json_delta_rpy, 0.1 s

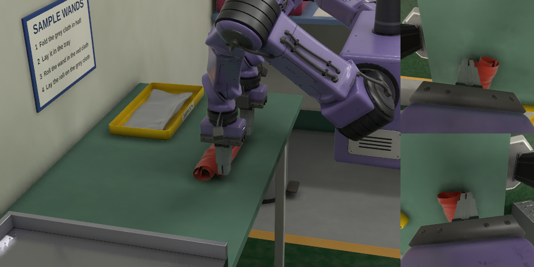R 391 -85 832, 0 0 -100, -100 -1 0, 2. L 384 133 832, 0 0 -100, 100 1 0, 2. Base. Camera -43 1386 1559, 32 -84 -43, -94 -34 -4

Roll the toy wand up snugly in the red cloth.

{"right": {"position": {"x": -1.5, "y": -0.6, "z": -0.5}, "grip": 0.12}, "left": {"position": {"x": -1.1, "y": -0.4, "z": -0.3}, "grip": 0.11}}
